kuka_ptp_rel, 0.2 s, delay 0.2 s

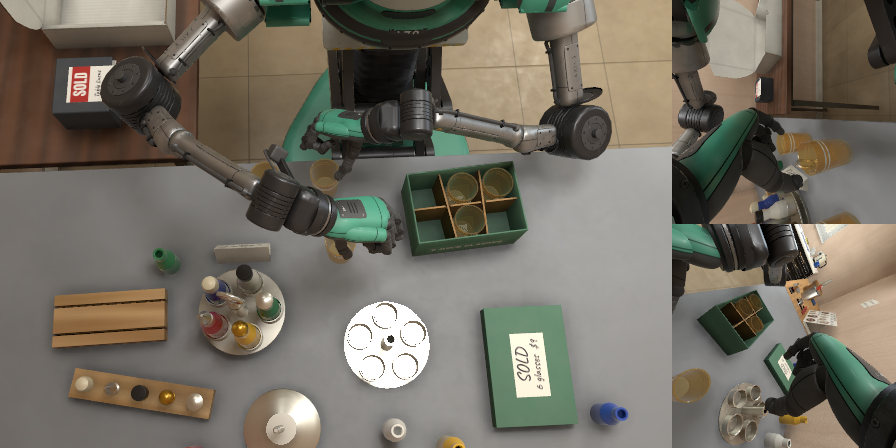R joints 86 51 -57 104 111 -72 -62, 511 -82 231, 31 21 -93, -28 95 13, 45, tips 15 6 125, 15 88 125, 6 44 74, -10 40 66, -22 40 59. L joints 64 19 -65 125 68 -67 -57, 324 -153 123, 41 -42 -81, 71 71 0, 46, tips 15 -5 125, 15 -89 126, 6 -43 74, -10 -40 66, -22 -39 59. Torso joints 171. Base. Camera 758 -156 1182, -28 2 -96, 4 100 1

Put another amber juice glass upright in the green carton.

R: PTP_REL {A1 -2.08, A2 4.50, A3 3.16, A4 2.41, A5 2.55, A6 -1.23, A7 -8.07}
L: GRIP(46.4)
